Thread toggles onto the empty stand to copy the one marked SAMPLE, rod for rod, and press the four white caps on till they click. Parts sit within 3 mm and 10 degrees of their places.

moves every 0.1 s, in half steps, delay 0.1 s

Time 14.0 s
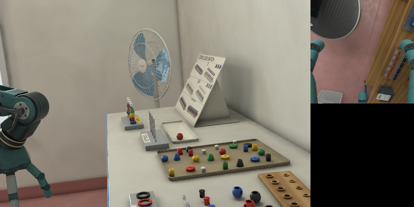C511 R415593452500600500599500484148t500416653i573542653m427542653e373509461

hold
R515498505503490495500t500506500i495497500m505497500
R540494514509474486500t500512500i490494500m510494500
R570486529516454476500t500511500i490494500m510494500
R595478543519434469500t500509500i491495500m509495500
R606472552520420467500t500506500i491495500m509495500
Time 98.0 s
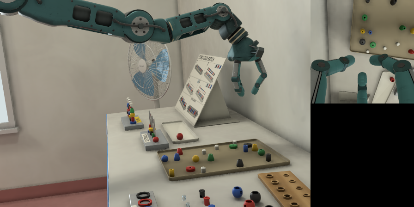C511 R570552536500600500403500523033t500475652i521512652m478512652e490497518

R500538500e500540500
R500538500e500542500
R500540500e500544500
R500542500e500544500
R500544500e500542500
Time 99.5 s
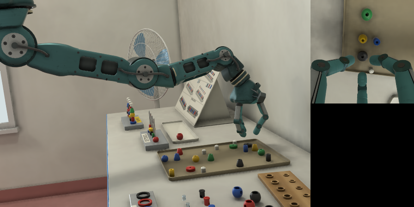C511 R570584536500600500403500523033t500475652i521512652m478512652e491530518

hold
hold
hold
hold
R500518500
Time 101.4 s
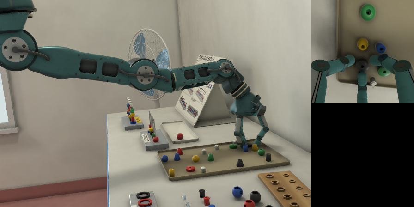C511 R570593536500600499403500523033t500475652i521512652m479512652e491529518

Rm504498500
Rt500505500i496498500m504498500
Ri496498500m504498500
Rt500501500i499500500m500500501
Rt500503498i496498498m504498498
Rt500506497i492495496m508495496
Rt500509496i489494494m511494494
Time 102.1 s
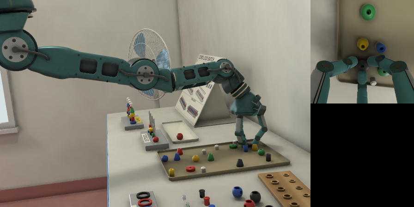C511 R570593537500600500403500523022t500481652i517510652m483510652e491529518

hold
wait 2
R500496500
R500484500e498490499
R500466500e498476499
R500450500e498466499
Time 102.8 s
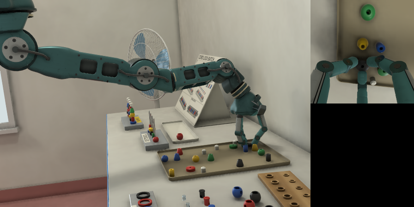C511 R570592536500600499403500523021t500482652i516509652m483510652e491529518

R500452500e498466499
R500464500e498466499
R500468500e498466499
R500468500e498466499
R500466500e498466499
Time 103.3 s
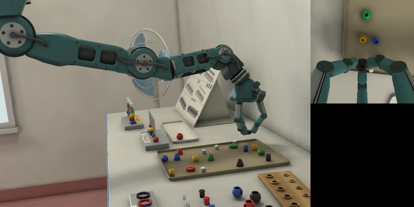C511 R570581536500600499403500523021t500482652i516509652m483510652e491520518

R500470500e500464500
Re500466500
R500496500
hold
R500500500
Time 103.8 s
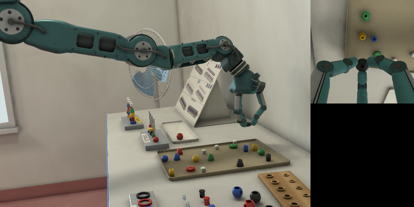C511 R570576536500600499403500523021t500482652i516509652m483510652e491512518

hold
R497498501
R485496504
R469494509500496500500
R453492514500494500500
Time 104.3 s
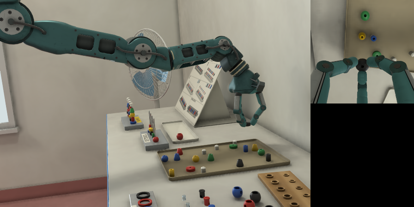C511 R569575537500600499403500523021t500482652i516509652m483510652e490516518

R434486521500492500500
R417482523500492500500
R402480527502488501500
R395478531501486503500
R393478532499486502500
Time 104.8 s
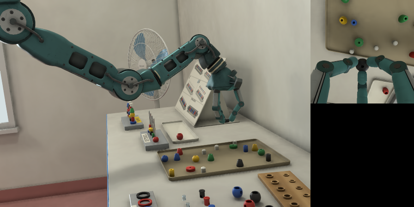C511 R551572542501600500401501516021t500482652i516509652m483510652e477538519

R395478532499486502500
R395480531499484502500
R397478532501482503500
R395480531501482503500
R397482532499482502500
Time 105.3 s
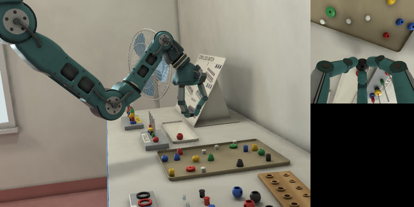C511 R524566550501600500400501502021t500482652i516509652m483510652e463550522

R400488531499480502500
R408494528499480502500
R426500523501484503500
R447500516499488502500
R471500508
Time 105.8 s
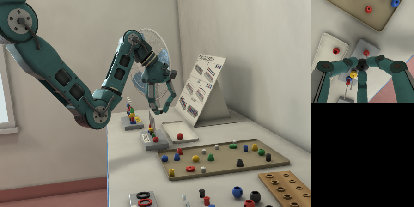C511 R500564557501600501401501486021t500482652i516509652m483510652e451557524

R489500504
hold
hold
R502510501503500499500
R500520500
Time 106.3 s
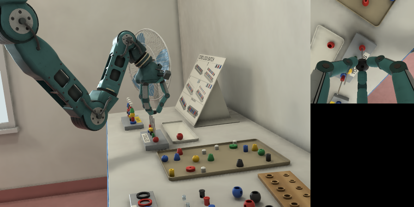C511 R496564558500600500401500483021t500482652i516509652m483510652e449557525

R501522498501500498500
R500518500
R500520500
R500526500
R500540500
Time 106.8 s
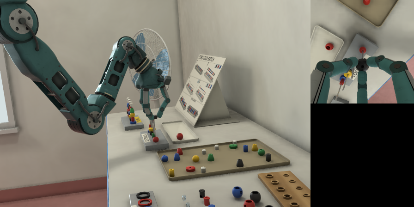C511 R496569558501600501401502483021t500482652i516509652m483510652e446560522

R500552500
R500556500
R500550500
R500536500
R500524500
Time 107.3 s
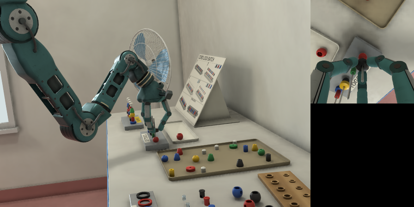C511 R496581558501600501401501483021t500482652i516509652m483510652e441564517

Ri491495496m509493495
hold
R500500500m509493495
Rm509493495
Rt500506498i493496497m507495497
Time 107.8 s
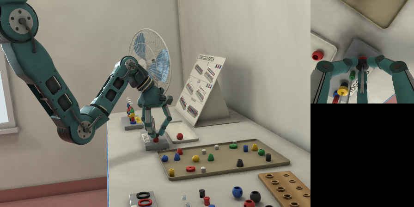C511 R496584558502600501401502483021t500482652i516509652m483510652e440565516

R500496500t500502499i498499499m502498499
R500488500t500499500i501500500m499500500
R500472500t500499500i501501500m499501500
R500456500t500498500i501501500m499501500
R500438500t500498500i502501500m498501500
R500430500t500497500i502501500m498501500
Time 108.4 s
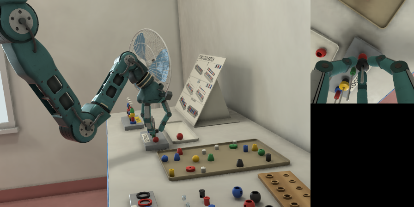C511 R496579558502600501401502483025t500480652i518510652m482511652e442563518

R500436500t500497500i502501500
R504452497i502501500
R521472490500506500500m499501500
R541486480500514500500
R567494469500524500500
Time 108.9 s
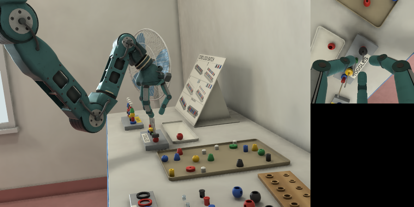C511 R498565557502600501401502485031t500476652i521512652m480512652e448558524

R585500460500532500500
R596510454500538500500
R602522452501538498500
R600530451501536498500
R600532451501536498500
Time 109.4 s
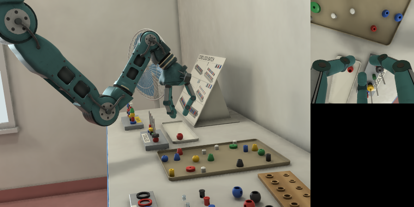C511 R519567547501600501401501512031t500476652i521512652m479512652e459553521

R599532453501534498500
R601534454502534496500
R602534452502532496500
R599532453500532496500
R594532455499528497500
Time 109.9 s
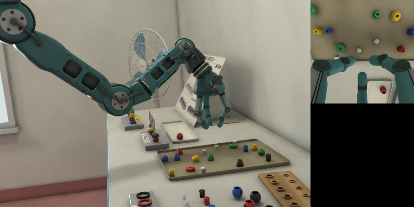C511 R544575535502600501409501541031t500476652i521512652m479512652e472544516

R587532460501526498500
R569530469502520496500
R551526478500516496500
R528518489
hold
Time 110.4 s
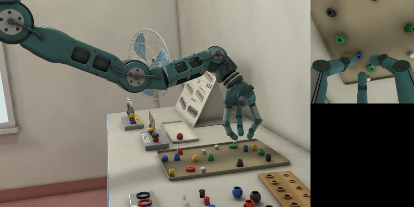C511 R564583525503600501419502559032t500476652i521512652m479512652e485528514

hold
hold
hold
hold
R498518499t500505500i496498500m504498500
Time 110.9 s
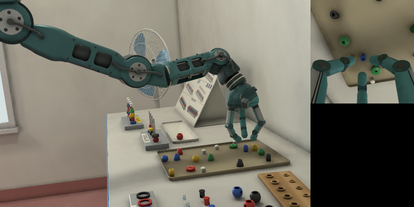C511 R565584525504600501420503560032t500476652i521512652m479512652e486526514

R498532499
R498538499t500502500i499499500m501499500
R502530501t500503498i495497498m505497498
R500522500t500501500i499499500m501499500e506486501
R500512500t500503499i497498499m503498499
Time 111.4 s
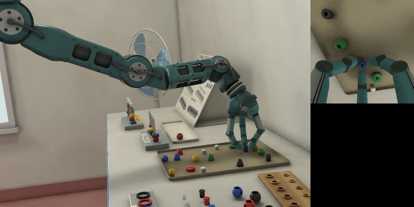C511 R565591525504600501420503560024t500480652i518510652m482510652e487526514

R500506500t500505499i494497498m505497498
Rt500499501i501500501m499500501
hold
hold
Rt500502500i499499500m501499500
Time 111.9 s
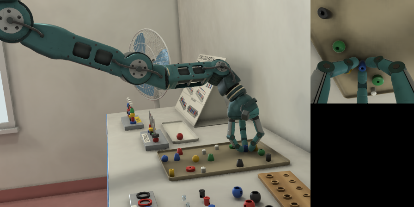C511 R565592525504600501420503560019t500482652i515509652m485509652e487524514

Rt500505500i496498500m504498500
Rt500505500
Rt500505500i496498500m504498500
Rt500505500i496497500m504498500
Rt500501500i499500500m501500500
Rt500503498i495497497m505497497
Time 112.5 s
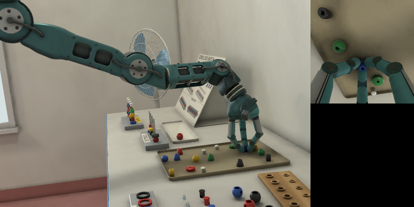C511 R565592525504600501420503560011t500487653i513507653m487507653e487524514

Rt500507496i491495495m509495495
R500498500t500509495i488493493m511494493
R500488500i489494494
R499474502m510494494
R489456508500498500500
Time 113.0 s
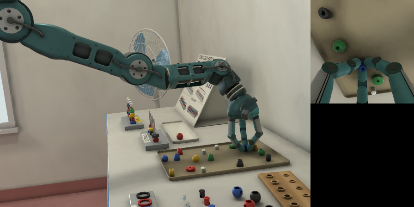C511 R565591525504600501420503560009t500488652i511507652m489507652e487525514

R476444517500494500500
R451446536499490502500
R431456553501486503500
R420468563501482503500
R417472564499480502500
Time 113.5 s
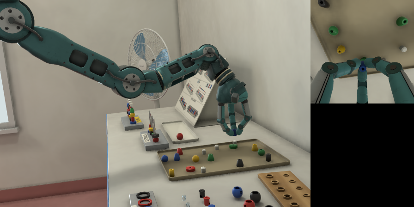C511 R556579532504600501416503555009t500488652i512507652m489507652e479535516

R417474564499480502500
R417472564499478502500
R417474564499478502500
R419474565499478502500
R420474563499478502500
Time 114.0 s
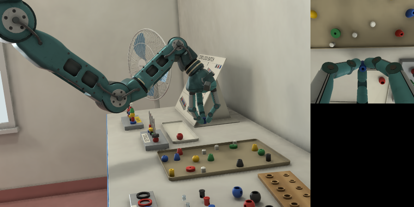C511 R535572548504600502408503539009t500488652i512507652m489507652e467545523

R420474563501476503500
R418474562501476503500
R417474564499474502500
R417480564499474502500
R419490565499474502500
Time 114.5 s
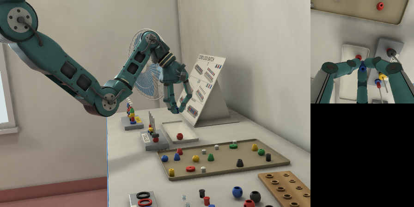C511 R514565564503600502402503518009t500488652i512507652m489507652e457548530

R423496560499476502500
R429498554499478502500
R443500543501482503500
R459502533502486501500
R479502516i489494493m510495495
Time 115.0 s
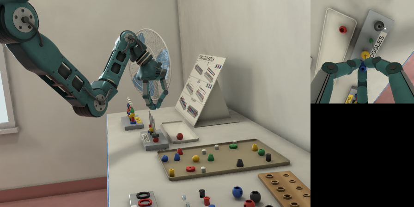C511 R495564579502600502400502498009t500488652i512507652m489507652e448550537

R493500505
hold
hold
R500508500496496500500
R502516501494492499500
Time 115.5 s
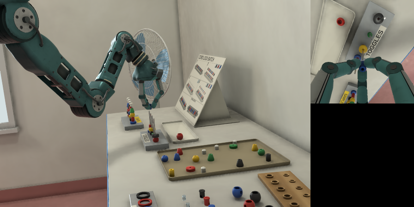C511 R493564581502600502400502495009t500488652i511507652m488507652e446550537

R502520501
R502520501
R501520498501500498500
R500522500
R498532499
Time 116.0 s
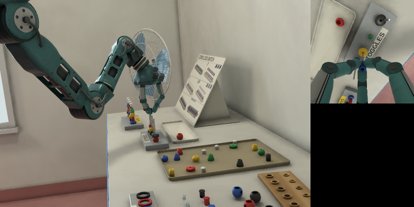C511 R493569581502600500400502492009t500488652i511507652m488507652e445552536

R498542499
R500546500
R500542500
R500532500500500500500
R500520500
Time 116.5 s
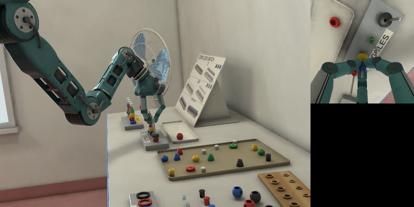C511 R493579581503600500400503492009t500488652i511507652m488507652e442555532

R500508500
hold
R500500500
hold
Rt500505498i492496496m508496496
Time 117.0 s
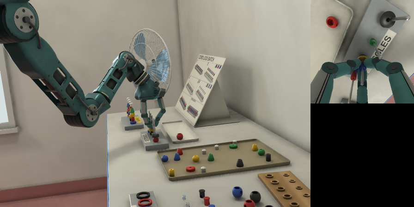C511 R493581581503600500400503491009t500488652i511507652m488507652e442556531

R500496500t500502499i497499499m503499499
R500490500t500499500i501500500m499500500
R500478500t500499500m499501500
R500470500t500498500i501501500m498501500
R500476500t500498500i502501500m498501500
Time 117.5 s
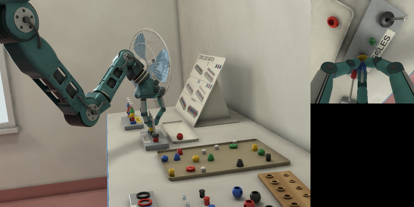C511 R493579581503600500400503492012t500487652i513507652m487507652e442556532

Rt500494500i505503500m495503500
Rt500492500i506503500m495503500
hold
Rm497502500
R500496500
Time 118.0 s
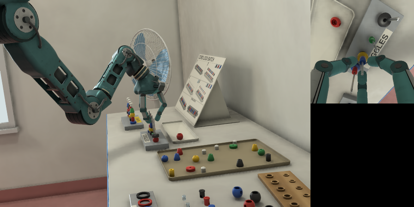C511 R493576581503600500400503491025t500479652i518510652m482510652e443555533

R500482500e500482500
R500464500e500464500
R500450500e502452501
R500446500i501500500e503452504
R500446500e503452504
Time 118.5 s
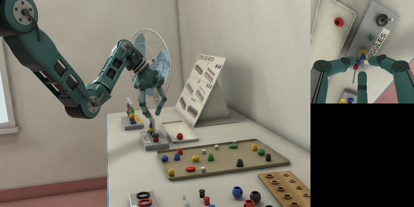C511 R493570581503600500400503491028t500478652i519511652m480511652e443549533

R500454500e502454501
R501462498e499458497
R501476498e496466494
hold
hold
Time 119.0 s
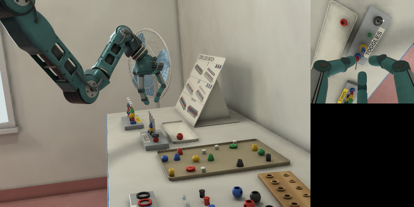C511 R493559581503600500400503491029t500478652i520511652m480511652e443538533

hold
hold
hold
R503500481499506502500
R506504461498516504500
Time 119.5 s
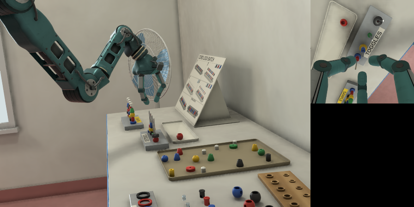C511 R493559580503600500400503492029t500478652i520511652m480511652e443537533

R510508436499526506500
R512510421498530508500
R514510413496534507500
R516510414496534507500
R515510416496536507500
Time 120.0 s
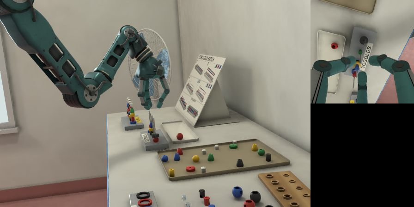C511 R496561562497600498401497516029t500478652i520511652m480512652e445540526

R514514418494536508500
R513520419494536508500
R513528419494536508500
R513536424493536505500
R512542426492536507500
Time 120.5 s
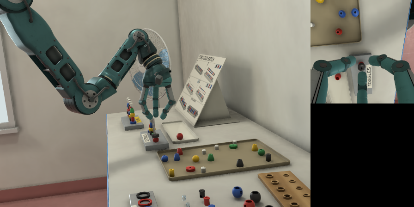C511 R499566541489599497412492547029t500478652i520511652m480512652e447543518

R512548430492534507500
R511550432491534504500
R511550436491534504500
R510548440491532504500
R508538453494526504500
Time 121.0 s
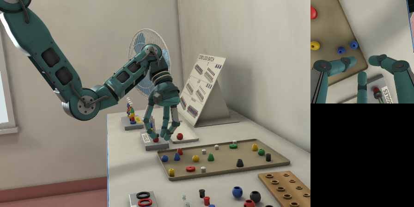C511 R502579524482598494431492572029t500478652i520511652m480512652e447546510

R506528465495518502500
R503514481497510501500
hold
hold
hold
R502516501
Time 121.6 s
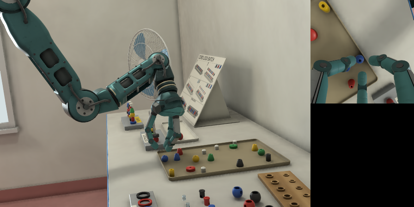C511 R503584518480598494440493580029t500478652i520511652m480512652e448546507

R502534501
R500538500
R500532500
R500522500
R500514500
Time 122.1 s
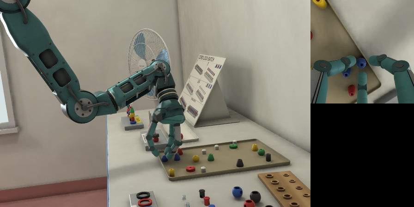C511 R503590518480598494440493579029t500478652i520511652m480512652e446547506

hold
hold
hold
Rt500505500i496498500m504498500
hold
Rt500505500i496498500m504498500
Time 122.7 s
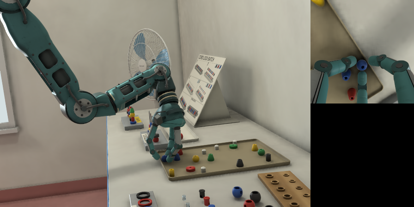C511 R503592518480598494440493579025t500480652i518511652m482511652e446547506

Rt500505500i496498500m504498500
Rt500505500i496498500m504498500
Rt500500499i496498500m501500500
Rt500502499i498499499m503498499
Rt500506497i494496496m507496496
Rt500508497i492496495m509495495
